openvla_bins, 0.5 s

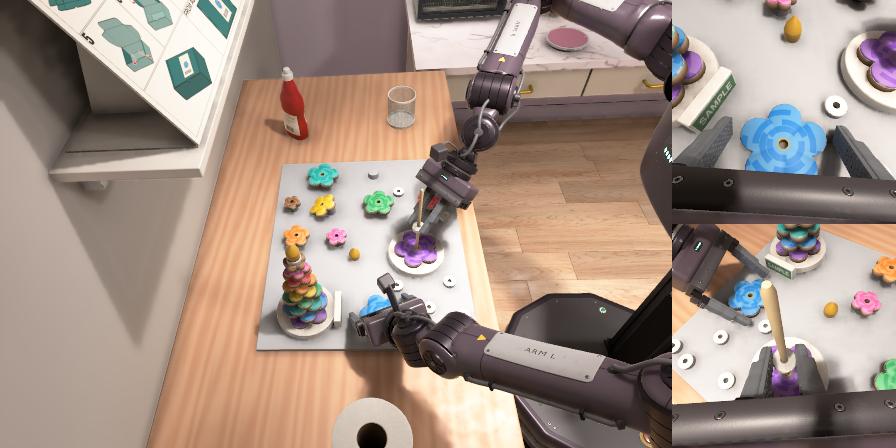R 169 -1 943, -50 81 30, -61 -58 54, 22. L 88 169 931, -20 -6 98, 94 -31 17, 103. Camera 856, -7 -63 -77

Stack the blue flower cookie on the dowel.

132 157 163 128 128 128 44 128 128 128 128 128 128 239
